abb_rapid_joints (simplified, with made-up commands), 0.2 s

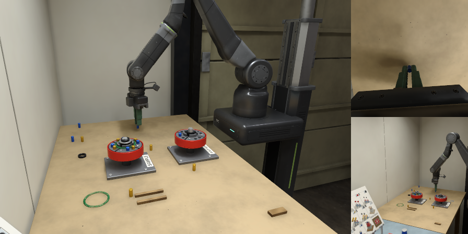R joints 7 49 92 0 39 -22, 527 -125 42, 0 0 -100, -25 97 0, 8. Torso joints 477. Base. Camera 691 882 395, -30 -90 -31, -95 31 1
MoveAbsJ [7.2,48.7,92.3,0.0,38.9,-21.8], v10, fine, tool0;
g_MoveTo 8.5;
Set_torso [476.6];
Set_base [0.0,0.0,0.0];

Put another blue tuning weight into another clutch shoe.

MoveAbsJ [5.6,44.4,94.2,-0.1,41.5,-20.2], v200, fine, tool0;
g_MoveTo 0.0;
Set_base [0.1,-0.1,0.0];
